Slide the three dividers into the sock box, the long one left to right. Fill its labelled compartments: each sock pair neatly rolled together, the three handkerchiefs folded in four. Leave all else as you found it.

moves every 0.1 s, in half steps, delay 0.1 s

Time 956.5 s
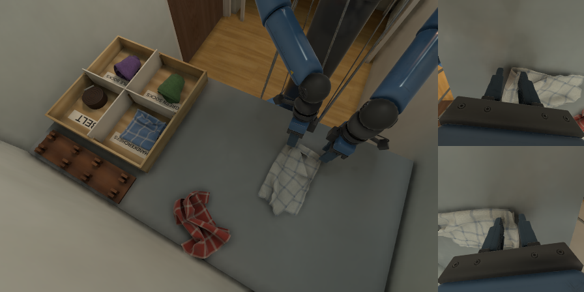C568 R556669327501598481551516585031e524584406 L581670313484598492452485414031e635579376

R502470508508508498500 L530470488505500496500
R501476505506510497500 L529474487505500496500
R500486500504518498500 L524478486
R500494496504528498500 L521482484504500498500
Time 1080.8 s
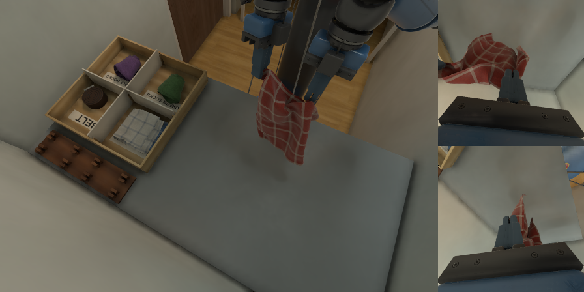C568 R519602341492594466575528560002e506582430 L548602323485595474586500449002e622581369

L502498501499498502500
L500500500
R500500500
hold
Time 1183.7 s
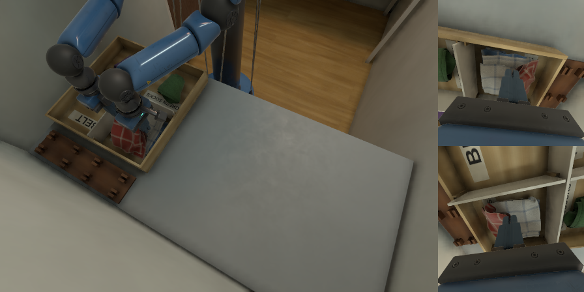C568 R407654347508600495548500588002e420591428 L433654333492600504452500412002e496592385

R514522524505500499500 L515522525504500498500
R514524524504500498500 L514522524505500499500
R515524522504500498500 L512522523505500499500
R513522521504500498500 L511522520
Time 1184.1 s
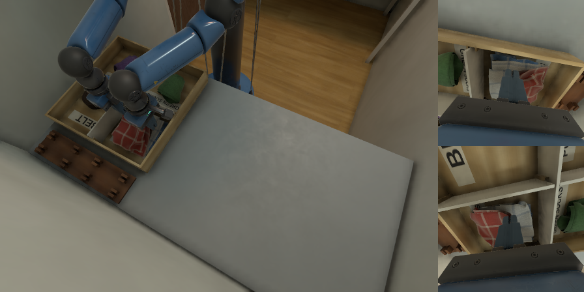C568 R410660352509600499548497588002e421593431 L437659338494600507452503412002e499593388

R511520520 L511520518503500499500
R511520518501500498500 L512520519504500498500
R509518517503500499500 L511520518
R509518517504500498500 L509520517503500499500
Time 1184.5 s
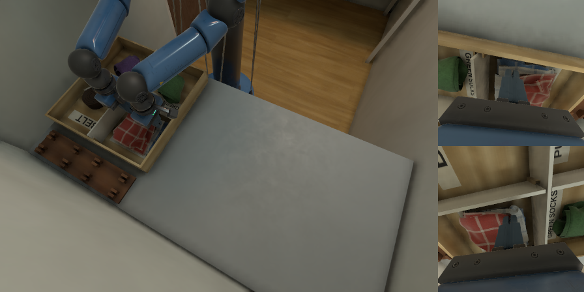C568 R413664356510599501548495588002e422594433 L439664342495599509452506412002e500594390

R510518515 L508518514503500499500
R504512509 L506510510
R501504503 L502502504
hold
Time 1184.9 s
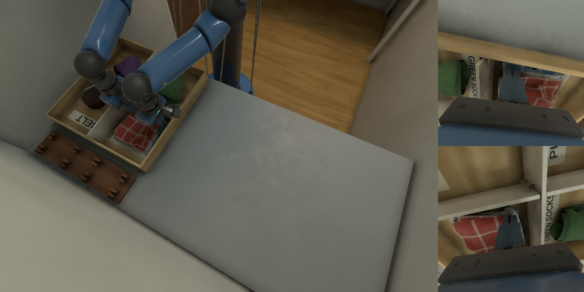C568 R414667358511599502548493588002e422594435 L440667344495599510452507412002e501595391

hold
R502502501 L499504502
R502506504502500501500 L501508503
R502506504 L501508503
R502504501500502500510 L501506503501502498506
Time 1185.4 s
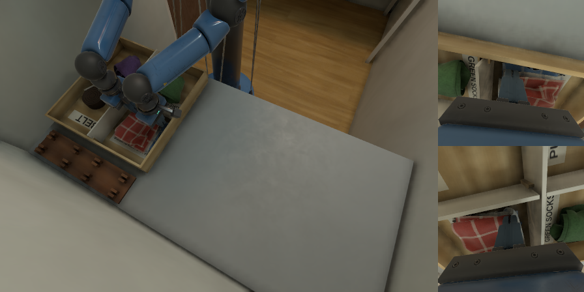C568 R414668359511599502548493588002e422594434 L440668344495599510452507412002e501595391

R500504500500502500506
L500500500500500500500
hold
hold
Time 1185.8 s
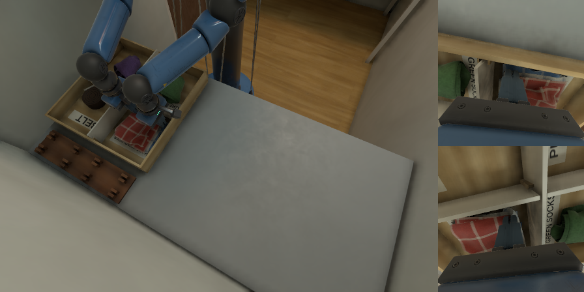C568 R414668359511599502548493587005e422594434 L440668344496599511452507413007e501594391

hold
R502498501500498500506 L500500500500500500506
hold
R500500500500500500500
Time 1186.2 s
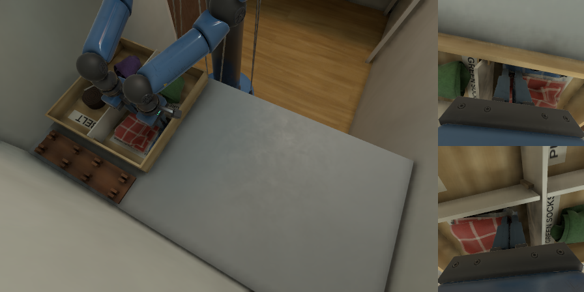C568 R414668359511599502548493588006e422594434 L440668344496599511452507413013e501594390

hold
hold
hold
R500500500500500500504 L502498501500500500504
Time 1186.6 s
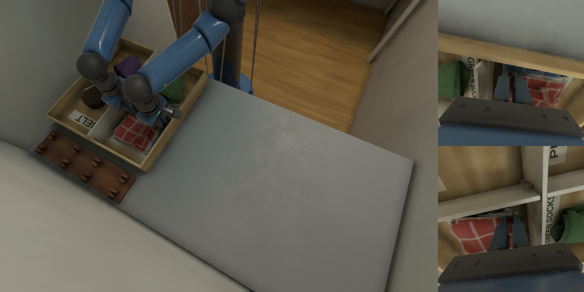C568 R414668359511599502548493587012e422594434 L440668344496599511452507413013e501594390

hold
R501500503500500500503 L500500500500500500507
L500500500
L501500503
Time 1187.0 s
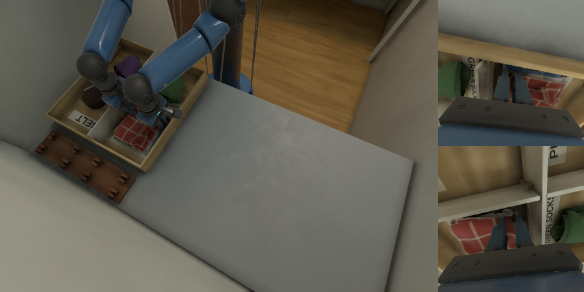C568 R414668359511599502548493587019e422594435 L440668344496599511452507413020e501594390

hold
R502498501
R502498504 L502498504
R503500506501500498500 L504498505
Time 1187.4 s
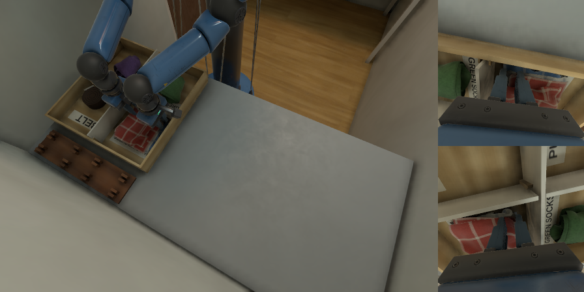C568 R414668359511599502548493587019e422594435 L440668345496599511452507413020e501595391

R503500506503500499500 L505500507501500498500
R503498506503500499500 L503498506503500499500
R502492504 L502494504
R502488501 L502488501
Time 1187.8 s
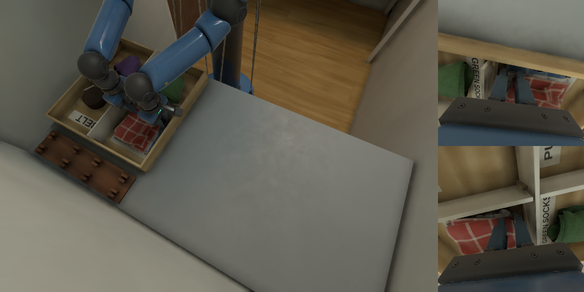C568 R415668360512599504548491587019e422594436 L441668346496599512452509413020e502595392

R500482500 L500480500
R500476500500500500503 L500476500500500500503
R498470499497500501503 L498472499498500499503
R498468499496500502500 L499468497497500501500
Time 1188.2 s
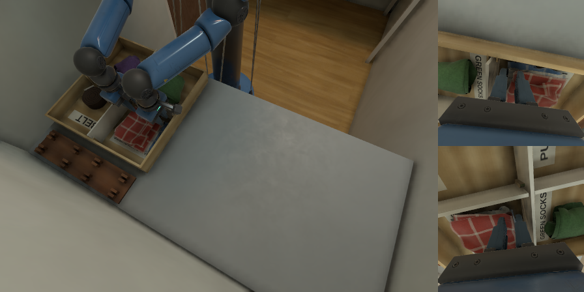C568 R415662360511599503548492587023e423595437 L441663346496599511452508413020e503595392

R499464497496500502500 L498464496496500502500
R499460495496500502500 L498460496494500503500
R497454494496500502500 L496454495494500503500
R495448493495500501503 L495448493496500502503
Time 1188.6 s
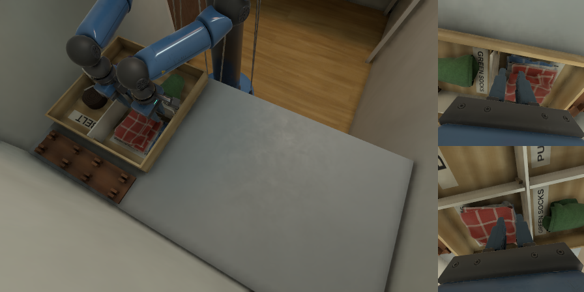C568 R415654359509600500548496588022e423595438 L441654345494600507452503412023e504596394

R495444493494500503500 L494444490496500502500
R495446493 L496446491496500502500
R499466495499500502500 L498466496497500501500
R499488497 L498488499
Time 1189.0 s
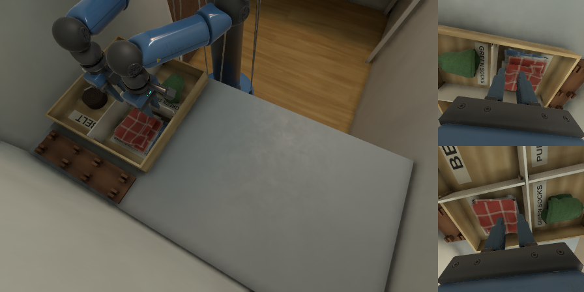C568 R414643358508600496548499588025e423595438 L440643343493600504452500412026e504595393

hold
hold
hold
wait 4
R499480513496500502508 L512480507497500501508
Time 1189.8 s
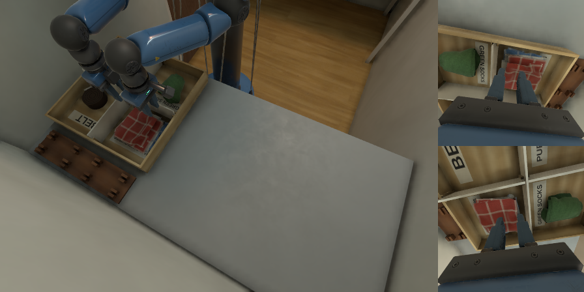C568 R414643358507600497548499588025e423595438 L440643343493600504452500412026e503595393

R497462526495500504516 L524462511495500501516
R496456535497502505500 L531456514493500500500
R495460536497502505524 L536460514493502500521
R492466537495500504500 L535464511493502500500
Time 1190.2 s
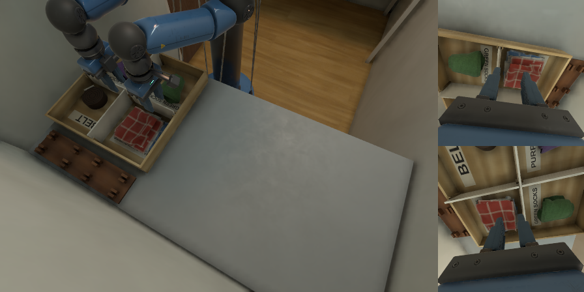C568 R413634364504600493549504587042e424597444 L446634346492600499451496413050e508597397

R490472538495500504515 L536470509493500500507
R489476540497502505500 L541476510494500499500
R487480543497502505507 L543480509494500499508
R486480545497502505500 L546482508495500501500
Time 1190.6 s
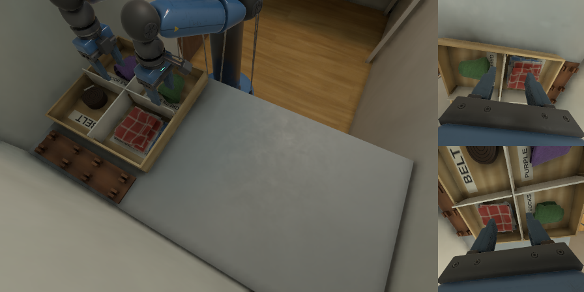C568 R410629373500599489549509587064e425598453 L455629348492599494451491413065e515598402

R485482547497500505508 L549482507495502501507
R483482550496500507500 L552482507493502500500
R479484552496502507507 L554484506493500500507
R476486553497502505500 L557486505493500500500
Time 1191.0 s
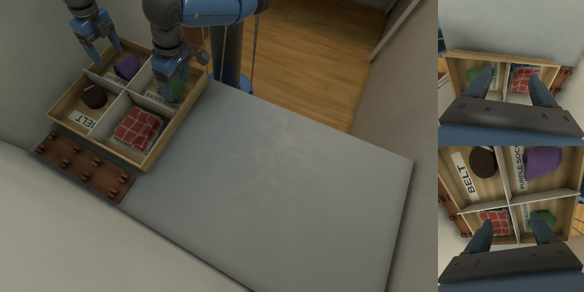C568 R406625384496599486549514586079e428598463 L466625349490599489451486414079e522598409

R475488555497500505507 L558486504493500500507
R474490557497500505500 L562488504
R470492559497502505508 L565492503496500500508
R468494563497502505500 L568494502493500500500
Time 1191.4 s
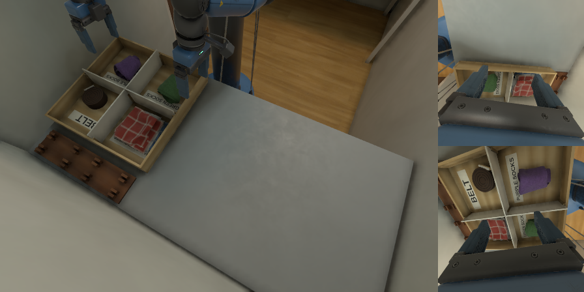C568 R400622396492598483549518585094e432598474 L480622350489598485451482415094e528598418

R470496559497502505500 L565496503493500500500
R483498537 L538498501
R496500511499500502500 L512500500
hold
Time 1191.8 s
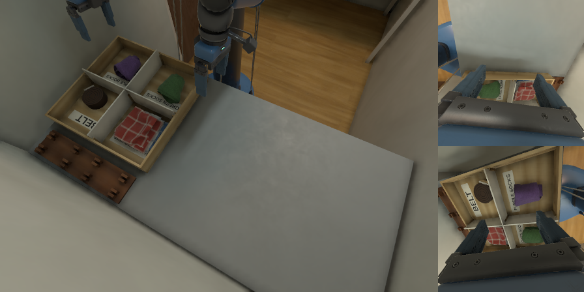C568 R396622405490598482550521584094e437596480 L489622351489598482451479415094e530596425

hold
hold
R500498500
hold
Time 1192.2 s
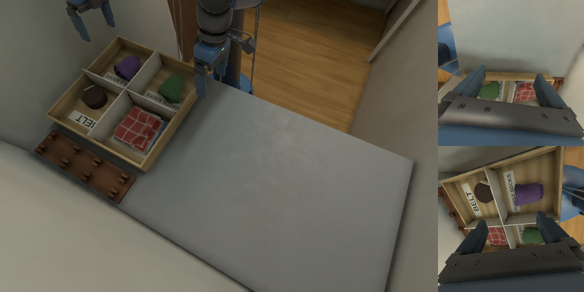C568 R396622404490598482549521584094e437596480 L489622350489598482451479415094e530596425

hold
hold
hold
hold
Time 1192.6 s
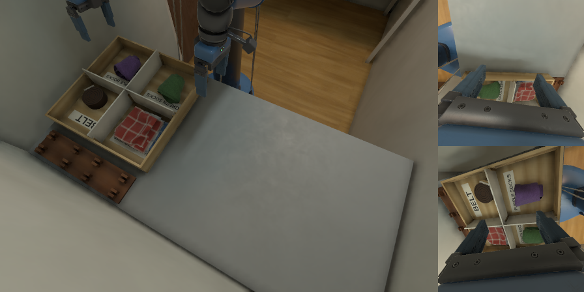C568 R396622405490598482549521584094e437596480 L489622351489598482451479415094e530596425

hold
hold
hold
hold
hold
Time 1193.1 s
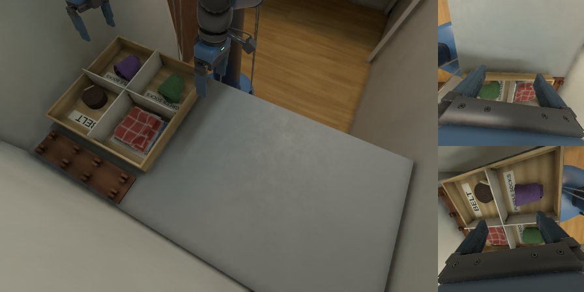C568 R396622405490598482549521584094e437596480 L489622351489598482451479415094e530596425

hold
hold
hold
hold
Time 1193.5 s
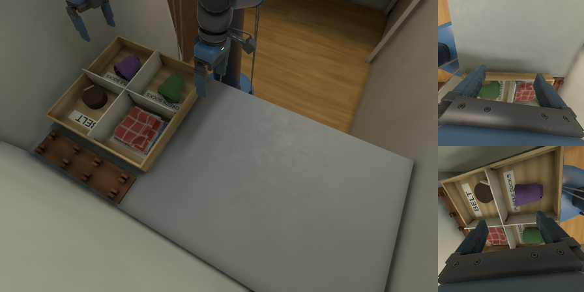C568 R396622405490598482549521584094e437596480 L489622351489598482451479415094e530596425

done
